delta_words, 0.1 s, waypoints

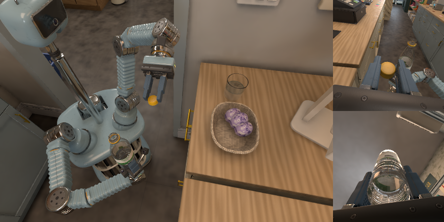R -158 610 213, 1 -100 0, -73 -1 69, 58. L -53 425 334, -19 30 -94, -97 6 22, 31. Camera 1542, -2 83 55, 100 3 0

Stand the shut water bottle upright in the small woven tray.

R right 0 tipaway 0 close 5 L left 51 up 8 near 39 tipaway 3 cw 13 tipleft 2 close 9
